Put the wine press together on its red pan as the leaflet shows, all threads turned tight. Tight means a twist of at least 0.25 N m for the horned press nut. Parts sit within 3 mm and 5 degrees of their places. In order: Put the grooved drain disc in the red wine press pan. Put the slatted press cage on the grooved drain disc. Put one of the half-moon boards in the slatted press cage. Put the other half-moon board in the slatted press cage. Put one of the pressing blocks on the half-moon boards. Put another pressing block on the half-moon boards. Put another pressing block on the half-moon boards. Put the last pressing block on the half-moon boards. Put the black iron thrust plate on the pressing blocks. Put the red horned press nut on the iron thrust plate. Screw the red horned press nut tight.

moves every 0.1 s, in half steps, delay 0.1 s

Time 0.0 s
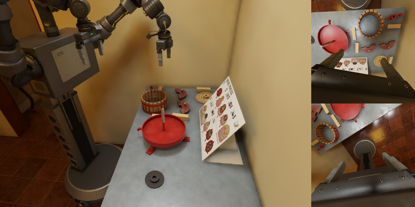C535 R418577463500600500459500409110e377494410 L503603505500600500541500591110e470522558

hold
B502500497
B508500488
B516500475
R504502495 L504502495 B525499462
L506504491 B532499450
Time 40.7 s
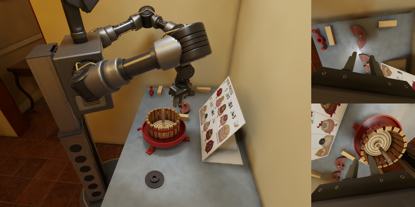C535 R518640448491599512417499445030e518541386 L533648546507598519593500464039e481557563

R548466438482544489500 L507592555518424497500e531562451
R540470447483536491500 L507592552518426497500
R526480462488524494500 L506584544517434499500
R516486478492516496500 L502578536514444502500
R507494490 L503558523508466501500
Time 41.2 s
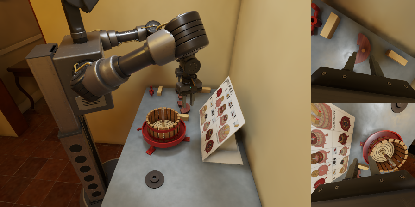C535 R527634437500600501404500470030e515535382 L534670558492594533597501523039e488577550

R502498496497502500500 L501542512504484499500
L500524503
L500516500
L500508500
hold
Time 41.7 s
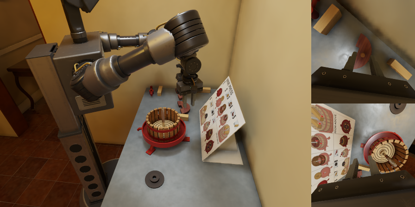C535 R528634436500600500404500471030e515535383 L534677560489593534595500530039e489584546

hold
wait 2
L500510500500502500500
L502522499
L502538499498502501500
L500544500
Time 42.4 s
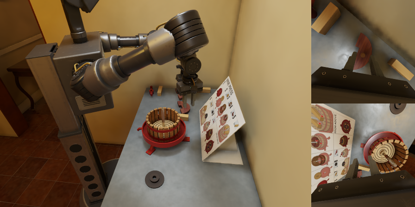C535 R528634436500600500404500471030e515535383 L534680559490593534596500529039e489587545

L500538500
L500526500
L500512500
L500504500
hold
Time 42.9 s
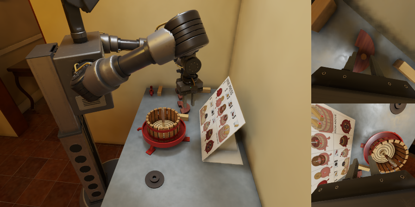C535 R528634436500600500404500471030e515535383 L534687559489593534596500529039e489592542

L500500500500500500462
hold
hold
hold
hold
hold
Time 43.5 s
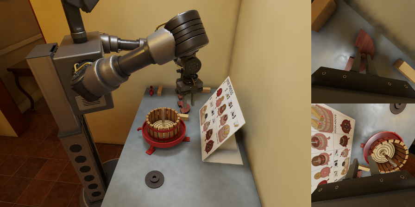C535 R528634436500600500404500471030e515535383 L534687560489593534596500529015e489592542

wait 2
L499484498500502500500
L497468492500506500500
L488448471500526500500
R498498501 L476438445500550500500
L470434425500570500500
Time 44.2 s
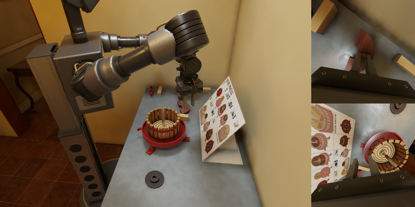C535 R528634436500600500404500471030e515535383 L532679554496593535599500512015e488581550

L464440414500578500500
L464446410500582500500
L464448407498582501500e494434502
L465448408500582503500e496438491
L462448408501582502500e496450491
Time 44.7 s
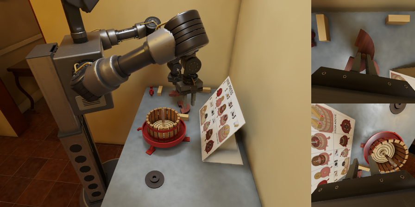C535 R528633436500600500404500471030e515535383 L524665532520593530583500445015e487563553

L463446405500582500500
L462446404498580501500
R500500500 L463448405498580501500
L460448405500582500500
L459448403500582500500
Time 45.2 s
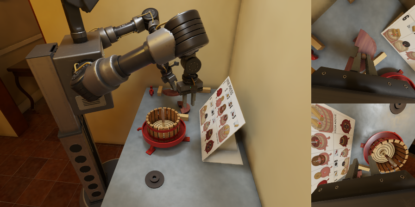C535 R528634436500600500404500471030e515535383 L515651508535593510527500404015e485552551

L459448403498580501500
L459446403498582501500e489460486
L457446404500582500500
L454448404500580500500
L454448404498580501500
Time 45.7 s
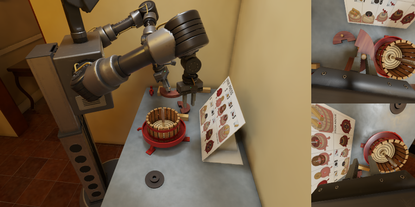C535 R528634436500600500404500471030e515535383 L504638483533593485457500409015e483543547

L454450404498582501500
L453452405498582501500
L452462408500582500500e500486464
L451474406500582500500e505492454
L452488408500580500500e510504447
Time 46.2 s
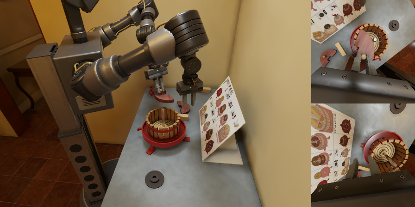C535 R528634436500600500404500471030e515535383 L493628460514594468408500460015e483539539

L454506414498576501500e514516442
L468542441498554501500e518536451
L483570471497528500500
L494572492
L498554501500502500500
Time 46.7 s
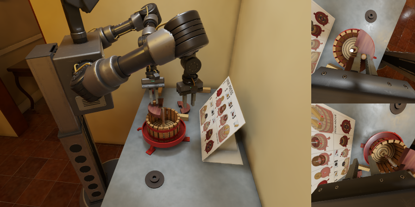C535 R528634436500600500404500471030e515535383 L486640446500593464400500498015e487549529

L500534503
L500522500
L500514497
L500512500
L498508501
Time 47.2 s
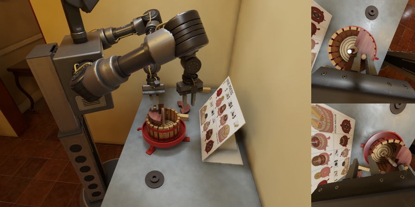C535 R528633436500600500404500471030e515535383 L486645446500593464400500499015e489553528

hold
L500500500
hold
hold
L501512502
L504526502499498498500
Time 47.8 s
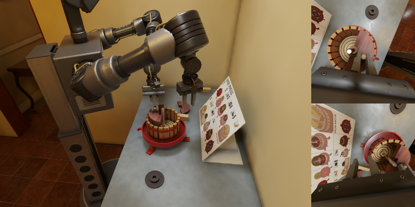C535 R528633436500600500404500471030e515535383 L486646446500593464400500499015e489554527

L501546502
L500558500
L497566500
L498564501
L498556501
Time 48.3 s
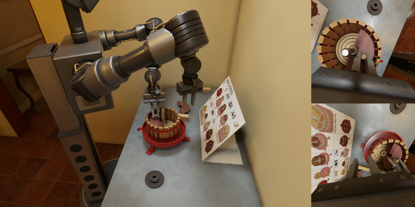C535 R528634436500600500404500471030e515535383 L486660446501593464400500498015e491566526

L498546501
L498532501e501518492
L498522501e501510494
Le500504497
hold
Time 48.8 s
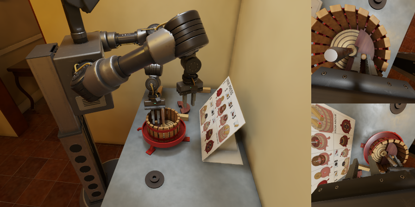C535 R528633436500600500404500471030e515535383 L486668447501593464400500498015e492572525

hold
hold
hold
L500500500500500500510
L500500500502500499508
hold
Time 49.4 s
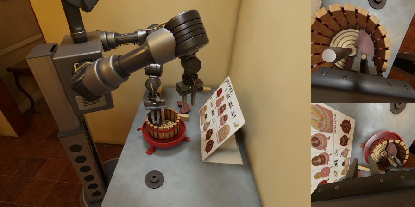C535 R528634436500600500404500471030e515535383 L486668447501593464400500498025e492572525

L500500500500500500500
hold
hold
hold
hold
R501508514503500500508 L498484501
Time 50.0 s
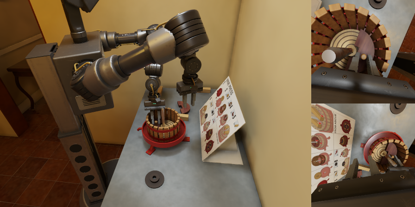C535 R528634436500600500404500471030e515535383 L486668447501593464400500498023e492572525

R504516535504500502500 L498464501
R504532565507500502500 L500432500
R506544591512500503500 L499412506
R509552604515500503500e525546569 L498414540506492501500
R510554608515500503500 L496432574513482500500
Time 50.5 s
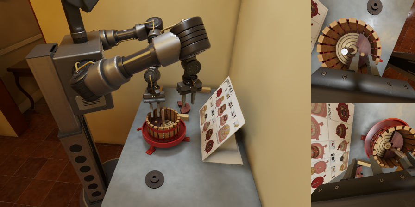C535 R529642453497600507404499471038e520543394 L486652449502594465400500496023e490558529

R508552610514500502500 L494454600517476502500
R508554612515500503500 L492466612517474502500e478442560
R511554610515500503500 L491472617518474504500e474446565
R511554610515500503500 L493474619519472505500e470448563
R509552611517502502500 L493474619519472505500
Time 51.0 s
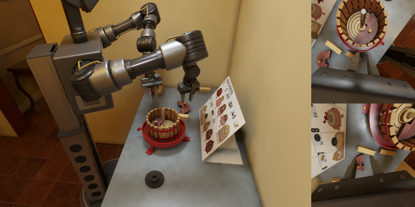C535 R531656480493598519404499471038e523557414 L484643476506598480403500474023e484544544

R509552611517502502500 L491474617518472507500
R510554608515500503500 L490474618518474507500
R511554607515500503500 L490474616519474508500
R508550597514500502500 L490476603516476508500e460466556
R507546582511500502500 L491480587513478507500e464470548
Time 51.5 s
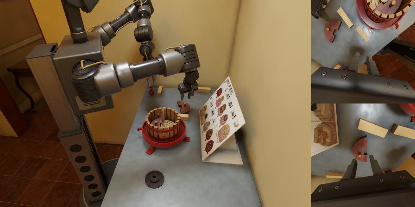C535 R533669507490595531404499471038e520574432 L481636505503600495412500453023e474535561

R506540551507500500500 L493486560509486506500
R503536523504500499500 L495490539506490505500
R504528505 L499496518504496502500
R502518499 L501498504
R502508499
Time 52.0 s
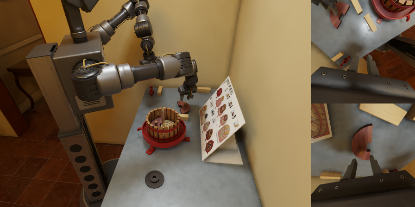C535 R534677514490593534404500471038e517582439 L480634514500600500416500446023e470532566

hold
hold
hold
R500510500
R503522500
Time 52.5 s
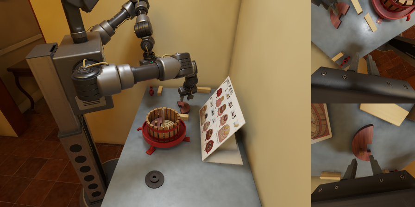C535 R534678514490593534404500471038e517583439 L480634514500600500416500446023e470532566

R502538499501502502500
R502546499
R502540499
R501526502
R500512500
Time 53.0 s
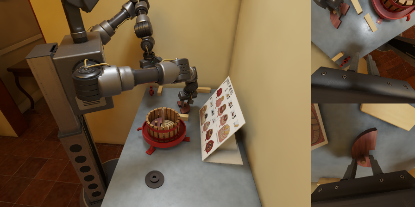C535 R534687514489593535404499472038e516590441 L480634514500600500416500446023e470532566

hold
hold
R500498500500500500462
hold
hold
hold
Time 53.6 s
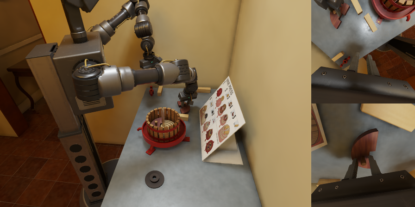C535 R534687514489593535404499472018e516590441 L480634514500600500416500446023e470532566

hold
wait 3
R500484500
R498464497
R493432485
R487410467500504500500
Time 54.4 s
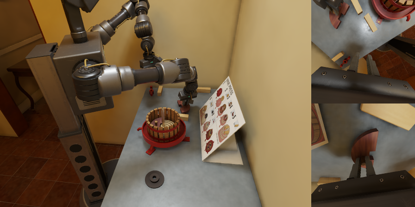C535 R534681513490593535404500472015e518585438 L480634514500600500416500446023e470532566

R481400449500506500500
R473402438500506500500
R469406430500506500500
R468408429501508502500
R467410424500508503500e505424411
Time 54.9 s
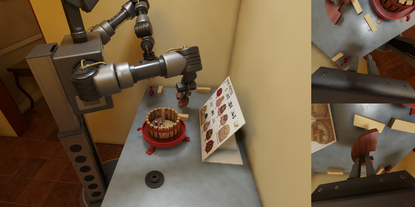C535 R528659500493593535403501477015e524565417 L480634514500600500416500446023e470532566

R467412424498508501500
R467416420498508501500
R464422417498508501500
R461430409500508503500
R460436405500510503500
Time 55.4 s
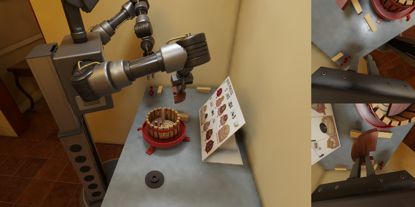C535 R520639480495593536401501484015e522549395 L480634514500600500416500446023e470532566

R458448402498510501500
R456458400500512500500
R454478397500512500500e467482397
R456502396500512503500e466498400
R464538414500508503500
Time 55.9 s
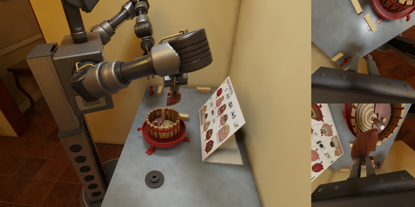C535 R510628455499593537400501494015e515544369 L480634514500600500416500446023e470532566

R474566439498506501500
R485572467
R493558485
R498538497
R499522498
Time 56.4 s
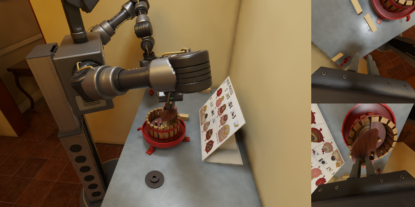C535 R506643444499593536400500498015e516555363 L480634514500600500416500446023e470532566

R499514498
R500512500
hold
hold
hold
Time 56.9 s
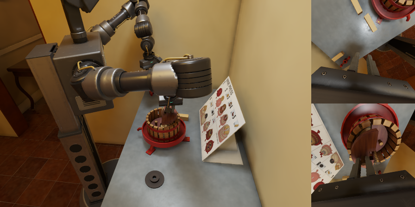C535 R506646444499593536400500498015e517557363 L480634514500600500416500446023e470532566

hold
R497512500
R497528500e506516505
R497546500
R500558500
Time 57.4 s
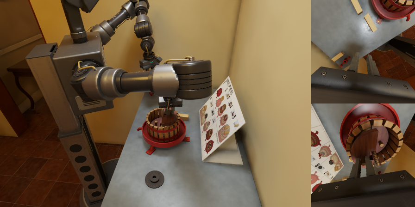C535 R505651444499593536400500498015e518560364 L480634514500600500416500446023e470532566

R502564499
R502562499
R502556499
R500544500
R500530500
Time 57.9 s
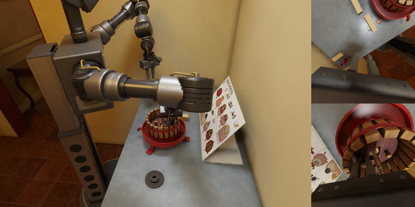C535 R506666444499593536400500497015e520573365 L480634514500600500416500446023e470532566

R500520500
R500510500
hold
hold
R499502498500500500510
R499502498500500500508
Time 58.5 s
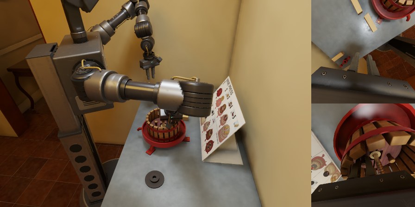C535 R506668444499593536400500498015e520575365 L480634514500600500416500446023e470532566

hold
hold
hold
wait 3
R500484500e501478504 L510510493499494498527
R500464500e500464503 L521522484496488498500
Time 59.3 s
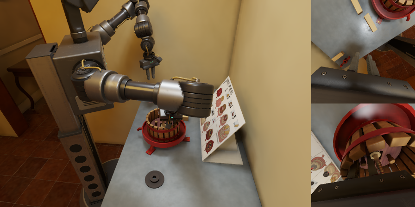C535 R506668444499593536400500498023e520575365 L480634514500600500416500446023e470533566

R501432502e495442496 L541542471494478495500
R504410499498502501500e489426496 L558558461492470493500
R516398495493510500500e487406503 L568570453491464492500
R533396487486516501500 L571572451490460490500
R548396484477524503500 L572574450489460488500
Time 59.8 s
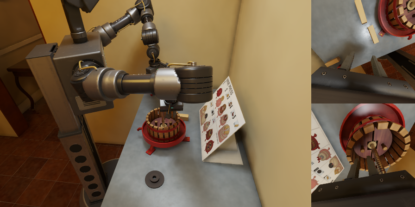C535 R508649443501594534400500502023e518555365 L493646505506600495430500428050e480546559

R558402481471530505500 L572574450490460487500
R560402479469532506500 L574574451492460486500
R560406479471530505500e477412545 L574574451493460485500
R553414480474528505500 L574572451493460485500
R544428482478524507500 L566566455495464486500
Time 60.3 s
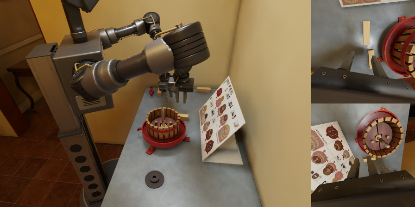C535 R522625438503599511403500526023e512533374 L511665493518598492459500409050e488565548

R530448487485518507500 L549560468497474490500
R520468493490510503500 L530550480498484491500e509542466
R508486497 L516536491
R503494500497502500500 L505524496
L500516500
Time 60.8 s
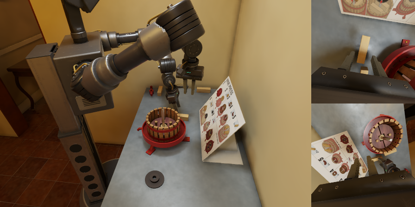C535 R527615436500600501407500536023e510528379 L520678487526596494475500403050e491575540

L500512500
L500508500
hold
hold
hold
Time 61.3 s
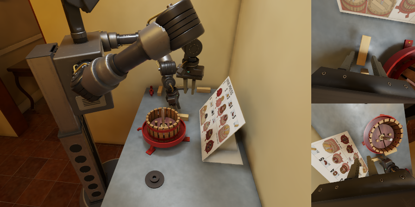C535 R528615436500600500407500537023e510528379 L520680487526596494475500403050e491577540

L500508500498498501500
L500520500
L498534501
L498540501
L500534500
L500522500
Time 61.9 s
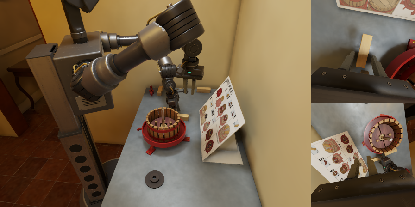C535 R528615436500600500407500537023e510528379 L520687487525596493476500403050e490583540

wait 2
L500500500
L500500500500500500460
L500500500500500500460
L500500500500500500460
hold
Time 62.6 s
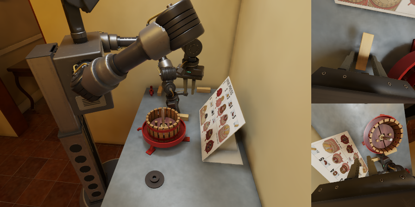C535 R528615436500600500407500537023e510528379 L520689487526596493475500403043e490584540

L500500500500500500464
hold
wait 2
L500484500
L499464498
L493434490
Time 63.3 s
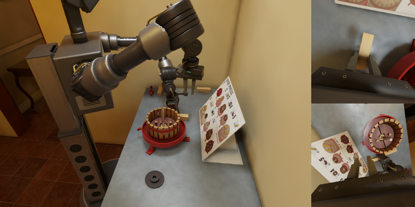C535 R528615436500600500407500537023e510528379 L520687487526596493476500403029e490582540

L483412481500498500500e503432490
L477396473e501420484
L474394469500496500500e497416480
L475394467
L473396465501496502500
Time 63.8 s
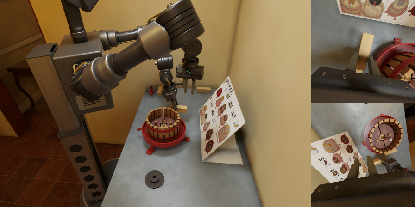C535 R528615436500600500407500537023e510528379 L516664481526596493478499403029e490563537

L466402458501496502500
L457414447500496500500
L445438431500494500500
L437460420500492500500
R499500498 L435480419501492502500e488476406
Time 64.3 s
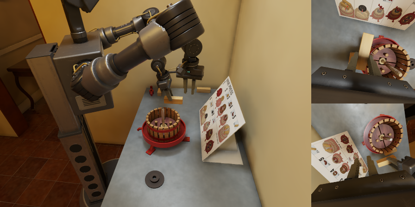C535 R528615436500600500407500537023e510528379 L504643466526596495483499402029e488549524

L441490426500494500500
L458508449500496500500
L475520471
L490524490
L497520500
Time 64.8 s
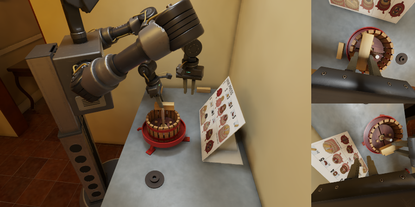C535 R527615436500600500407500537023e510528379 L495644454526596496486500401029e487549509

L500516500
L500512500500498500500
L499508498
hold
hold
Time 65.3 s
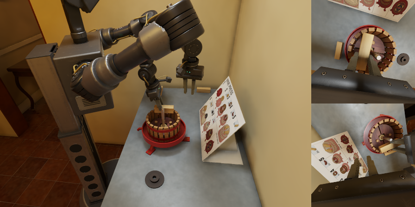C535 R527615436500600500407500537023e510528379 L495648454526596496487500401029e487552509

hold
L498512501500502500500
L497528500
L497548500502502499500
L500560500
L500560500
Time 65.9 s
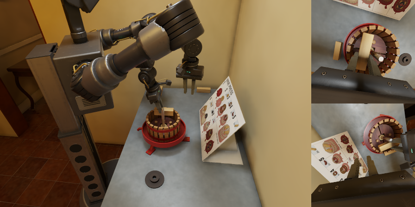C535 R527615436500600500407500537023e510528379 L494655454526596496485500401029e488558507

L500550500
L498536501
L498522501e505530504
L498510501e504520505
Le501508502
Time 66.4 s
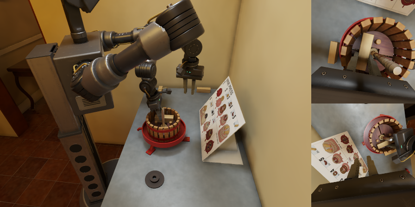C535 R528615436500600500407500537023e510528379 L494665454526596496485500401029e490567507

L500500500
hold
hold
L500500500500500500510
L500500500500500500505
